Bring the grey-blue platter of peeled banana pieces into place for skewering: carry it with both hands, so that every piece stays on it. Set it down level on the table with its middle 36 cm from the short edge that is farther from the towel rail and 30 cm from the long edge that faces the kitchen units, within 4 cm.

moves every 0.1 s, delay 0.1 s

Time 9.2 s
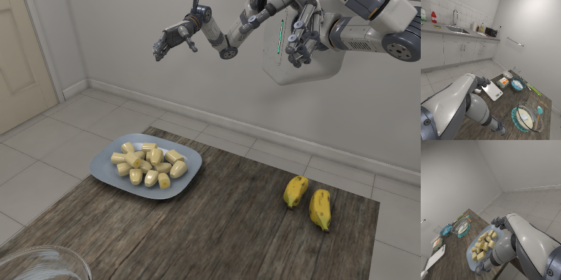C537 R474593487515535407401503486096t515488623i521606624m504606625r487607622l472604602e518624576 L525545376431556455444499583096t515512623i521394624m504394625r487393622l472396602e599552400

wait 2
Li501500500r500511501l500502501
Li502500500m501500500r500542494l502524507
Li502500500m502500500r502563467l506554496
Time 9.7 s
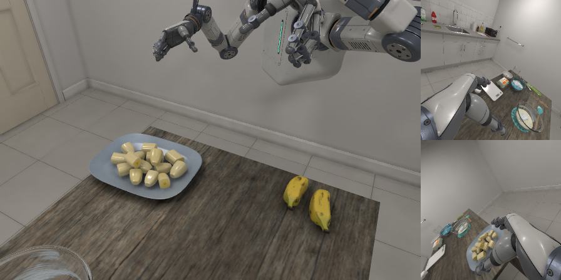C537 R474593487515535407401503486096t515488623i521606624m504606625r487607622l472604602e518624576 L525545376431556455444499583096t515512623i522395624m504394625r487401622l472398603e599552400

Lr503551448l507561468
Lr502523457l505538455
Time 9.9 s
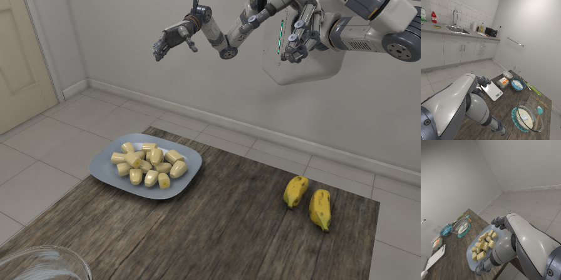C537 R474593487515535407401503486096t515488623i521606624m504606625r487607622l472604602e518624576 L525545376431556455444499583096t515512623i523395624m505394625r488450602l476438605e599552400

Ll501511465
Ll500500486
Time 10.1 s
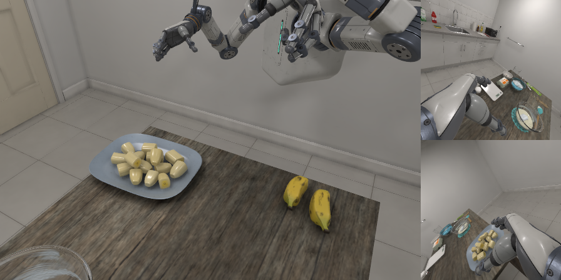C537 R474593487515535407401503486096t515488623i521606624m504606625r487607622l472604602e518624576 L525545376431556455444499583096t515512623i523394624m506394625r490461572l479462570e599552400

Lr500500498l500499494
Lr500500498
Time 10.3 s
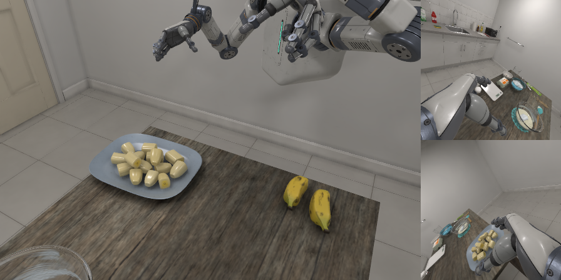C537 R474593487515535407401503486096t515488623i521606624m504606625r487607622l472604602e518624576 L525545376431556455444499583096t515512623i523394624m506394625r490461570l478462563e599552400

Ri501500500r500489501l500498501 Lr500500498
Ri502500500m501500500r500458494l502476507 Lr500500498
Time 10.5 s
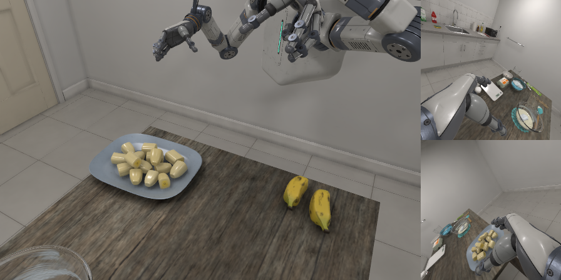C537 R474593487515535407401503486096t515488623i521606624m504606625r487604622l472604603e518624576 L525545376431556455444499583096t515512623i523394624m506394625r490461569l478461560e599552400

Ri502500500m502500500r502437467l506446496
Rm502500500r503450448l507439468 Lr500500498
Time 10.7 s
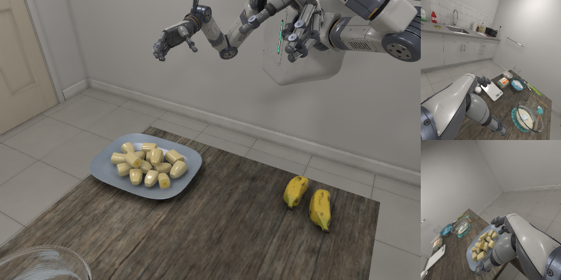C537 R474593487515535407401503486096t515488623i523605624m505606625r488562613l474577609e518624576 L525545376431556455444499583096t515512623i523394624m506394625r490461568l478461560e599552400

Rr502477457l505462455 Lr500499499
Rl501489465 Lr500499499
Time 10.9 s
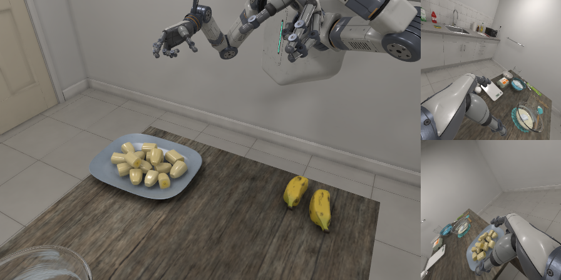C537 R474593487515535407401503486096t515488623i523606624m506606625r490540575l479538577e518624576 L525545376431556455444499583096t515512623i523394624m506394625r490460567l478461560e599552400

Rl500500486
Rt500501500i501499500m500499500r500501495l500501494 Lt500499500i501501500m500501500
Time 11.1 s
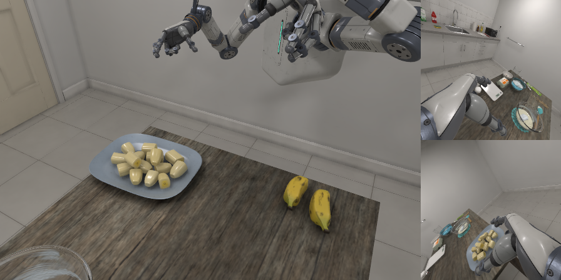C537 R474593487515535407401503486096t515488623i523606624m506606625r490539571l478538563e518624576 L525545376431556455444499583096t515512623i523394624m506394625r490460566l478461560e599552400

R499500500499500498500t500512501i500485501m500488500 L499500500t500488501i500515501m500512500
R498500499498499496500i500485501 L497500499500502499500i500515501e502497502
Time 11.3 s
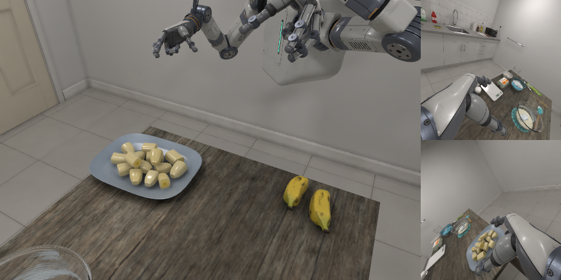C537 R474593487515534407401505486096t515491624i524601625m506603625r490540567l478539561e518624576 L525545376431556455445499583096t515509624i524399625m506397625r490460566l478461560e599552400

R496501498496499491500t500514501i500487500m500488500 L494499498499504499500t500486501i500513500m500512500e504496503
R493502497494499485500t500512500i500489500m500488500 L492499497498505498500t500489500i500511500m500512500e503497502
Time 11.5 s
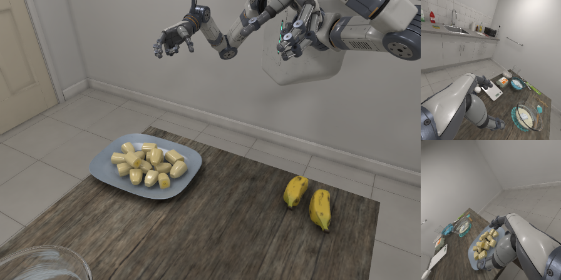C537 R473594486518531407402510485077t515500624i523590625m506594625r490540566l478539560e517624575 L523545376430556456447500585077t515500624i523410625m506406625r490460566l478461560e599551401

R491502495492498479500t500513500i500488500m500488500 L489499496498507497500t500488500i500512500m500512500e501499500
R489503494490497474500t500513500i500488500m500488500 L485500495498510497500t500487500i500512500m500512500e499504498
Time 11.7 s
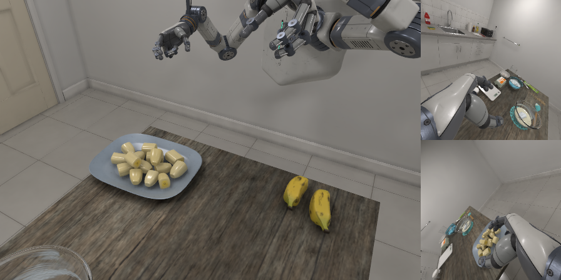C537 R471594485523522405405525482061t515508624i523583625m506586625r490540566l478539560e516624573 L521545375429558459451502587061t515492624i523417625m506414625r490460566l478461560e600551401

R487504493489498469500t500512500i500488500m500488500 L482501494497512497500t500488500i500512500m501512500
R486505492489498465500t500510500i500495500m500488500 L481502494495512496500t500490500i500505500m501512500
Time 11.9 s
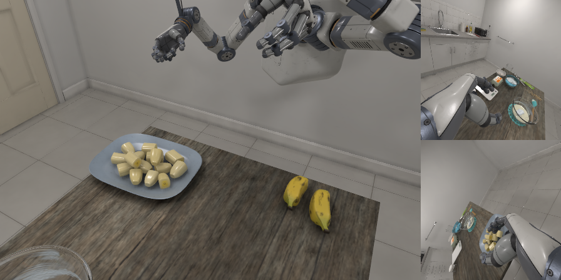C537 R469594484529508405413544478046t515516624i523575625m506579625r490540566l478539560e515625570 L517545374427559465460505591046t515484625i523425625m506421625r490460566l478461560e599552400

R486504491490498462500t500508500i500495500m500495500 L481503494494513496500t500492500i500505500m500505500
R486504491492499460500t500502500i500497500m500495500 L480505494494514495500t500498500i500503500m500505500
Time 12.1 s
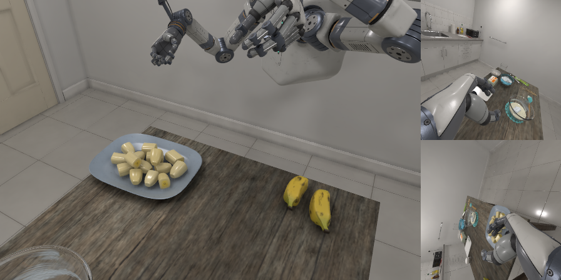C537 R466594482530491405430565472036t515521624i523573625m506573625r490540566l478539560e512624567 L513546373426560469469511594037t515479625i523427625m507428625r490460566l478461560e598555399

R486504490494500459500t500503500e488497481 L480506494493514495500t500497500
R487504490495500458500t500506499i500497499m500495499r500500499l501500499e489497480 L481507495492514496500t500497499i500502499m500504499r500500499l501500499
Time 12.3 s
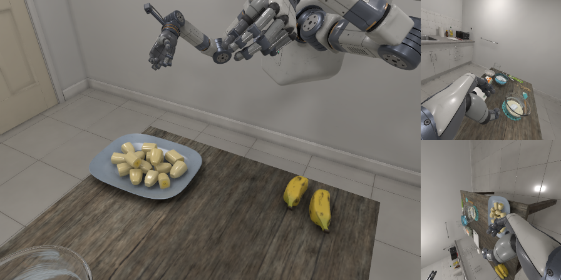C537 R462594480526478406453582468033t515522625i523570625m506571625r490540566l478539560e510624563 L508547371426562474480517597033t515478625i523430625m507429625r490460566l478461560e596558398

R487503490496501458500t500501500i500499500m500499500 L481508496492514496500t501489498i500505499m500506498r500500497l501500497
R487502491498502458500 L481509496492513496500t500499500i501500500m499500500r501500500l501500500
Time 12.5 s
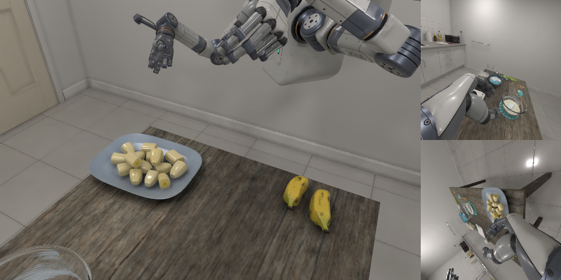C537 R460595478519470407475590466028t515526624i523569625m506569625r490540566l479539560e508623560 L505549371425562477488521597030t515476624i523431625m506431625r490460566l479461560e596560397

R488502491500502458500t500498500 L483511497491513496500i500499501m500498501r500500501l500500501
R488502490501502458500 L484512497490513496500
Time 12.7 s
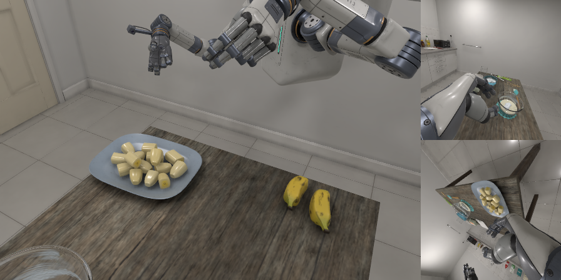C537 R456595476504464407511593465030t515524624i523569625m506569625r490540566l479539559e504621556 L500552370425564482502529596027t515474624i524431625m506431625r490460566l479461559e598560398

R488501490502503458500r500500501 L484512498490514496500
R487501491503504459500e489490485 L484513499490514496500
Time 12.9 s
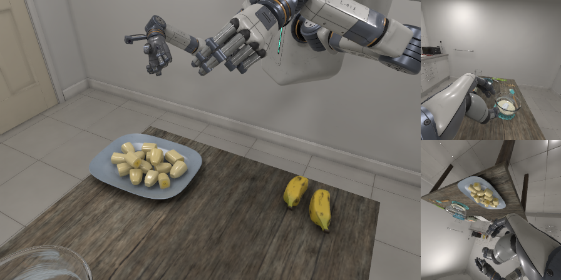C537 R452595473491466406540585466030t515524624i523569625m506569625r490540566l479539559e502619553 L496554370426565485513536592030t515475624i524431626m506430625r490460566l479461560e599559398

R488500491505505459500e490490485 L486515499489513496500
R487499491505506459500 L487517499489513496500
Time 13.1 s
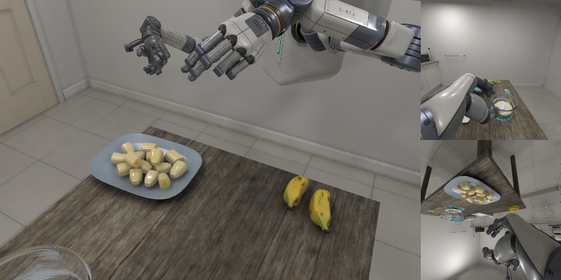C537 R449596471478475406563570467030t515524624i523569625m506570625r490540566l479539559e499616550 L493558369426566487523543587030t515476624i523431626m506430625r490460566l479461560e600558399

R487499491506506459500e487485495 L487517501489513496500
R487499490506507459500e486483496 L488518502488513497500
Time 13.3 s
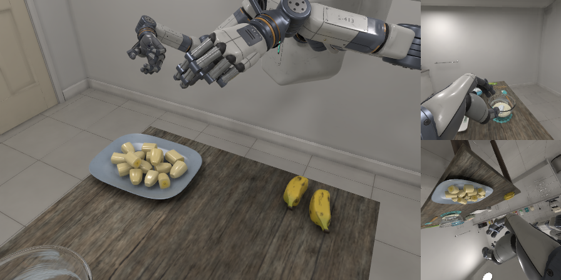C537 R446596469468487406580549466030t515524624i523569625m506570625r490540566l479539559e496613548 L490562370427568489533549580030t515476624i523431626m506430625r490460566l479461560e600558399

R486499491506508460500 L489519503488513497500
R486499490506509461500e488483495 L489520503488514497500
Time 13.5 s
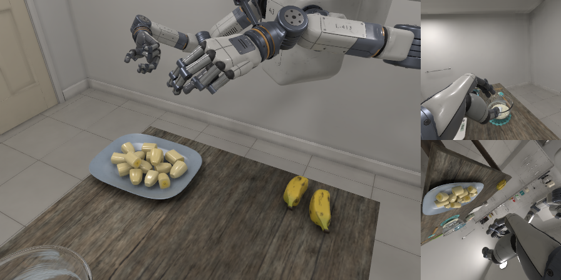C537 R443596467461502408590525463030t515524624i523569625m506570625r490540566l479539559e494609547 L488566370428569489542556572030t515476624i523431626m506430625r490460566l479461560e600558399

R486499490506509461500e488482496 L489521504488514497500
R485499490506510462500e489482495 L491522505487513498500
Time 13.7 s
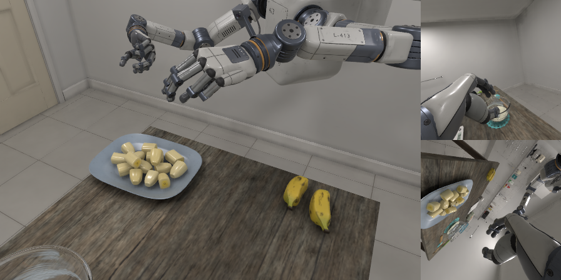C537 R439597465458519411590500457030t515524624i523569625m506570625r490540566l479539559e491605546 L485571371429569491551561561030t515476624i523431626m506430625r490460566l479461560e599558399

R485499489505511462500e490482494 L492522506487513498500
R484499490504512463500 L492523507487514498500
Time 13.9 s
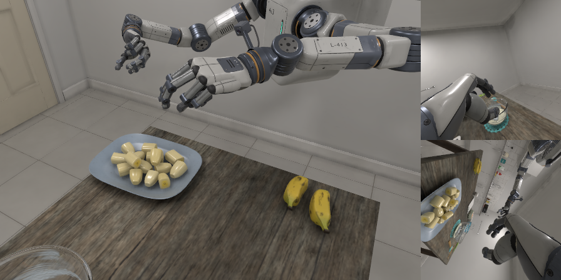C537 R436597463459535416583476450030t515524624i523569625m506570625r490540566l479539559e489601544 L484575372429570491557565549030t515476624i523431626m506430625r490460566l479461560e599559398

R484500491503513464500 L493524507487514498500
R485500490502513464500 L494525508487514499500
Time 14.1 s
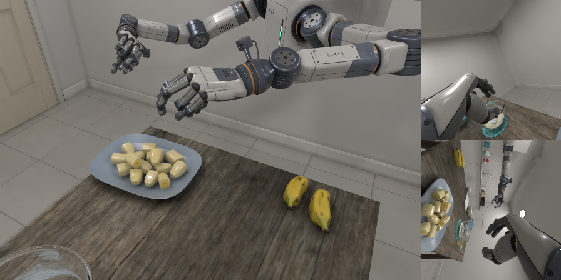C537 R433597462462544419573461444030t515524624i523569625m506570625r490540566l479539559e488599543 L482579374429570491562568539030t515476624i523431626m506430625r490460566l479461560e598560398

R485500490501514465500 L496525509488514499500
R484501491500514468500 L497524509488513500500
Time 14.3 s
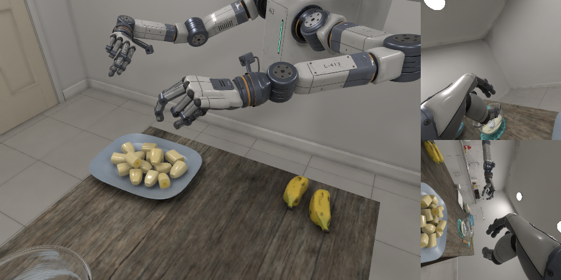C537 R429598459469558424549441435030t515524624i523569625m506570625r490540566l479539559e486595540 L481586376429570492567571522030t515476624i523431626m506430625r490460566l479461560e597564397

R485501491499513471500 L497524509489513500500
R487501492498512475500 L497522510489513500500
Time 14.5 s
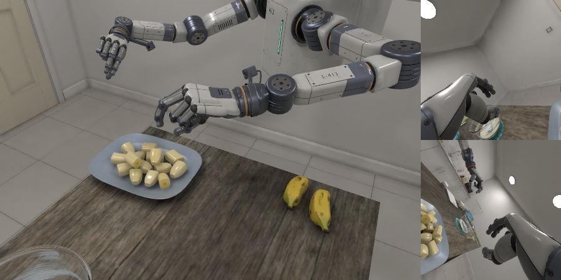C537 R426599457476563427527432432030t515524624i523569625m506570625r490540566l479539559e486593537 L480591378428569494568573509030t515476624i523431626m506430625r490460566l479461560e596568396

R489501494497511479500 L499520508491510500500
R491501495497510483500 L500516506493508501500
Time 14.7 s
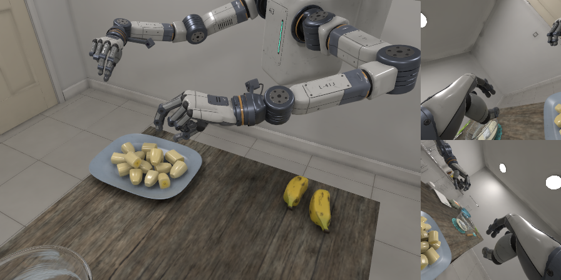C537 R424599456480566427510427432030t515524624i523569625m506570625r490540566l479539559e486593536 L480595380427568494569573499030t515476624i523431626m506430625r490460566l479461560e595569396

R493501496497507488500 L501512505495506501500
R496502498498504493500 L501508503497504500500
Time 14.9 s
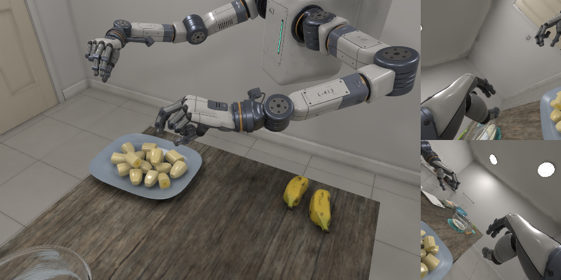C537 R422599455483566427498425433030t515524624i523569625m506570625r490540566l479539559e486593535 L480598381426567495568573492030t515476624i523431626m506430625r490460566l479461560e594570396

R498500499499503496500 L500504502
hold
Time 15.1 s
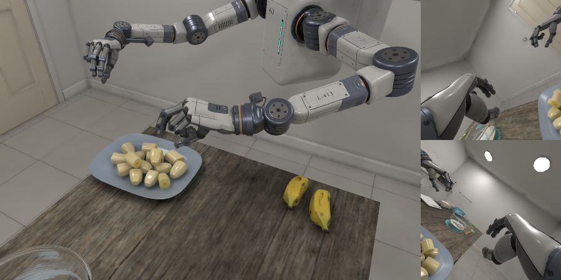C537 R422599455484566426494425434030t515524624i523569625m506570625r490540566l479539559e486593536 L480599381426568495568573490030t515476624i523431626m506430625r490460566l479461560e594570396

hold
hold
